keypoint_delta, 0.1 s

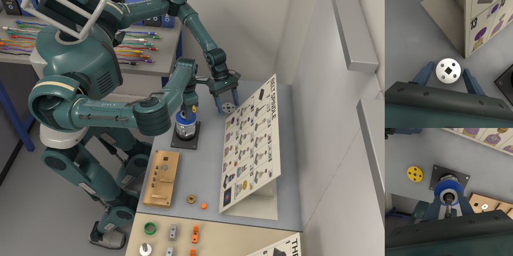R -12 975 915, 0 100 0, 39 0 -92, 41. L 160 1077 1046, 27 87 -41, -84 0 -54, 71. Base. Camera 1103, 1 76 65, 100 -1 0

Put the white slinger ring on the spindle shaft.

R500501500505501489496501509 L500509500 B500500500
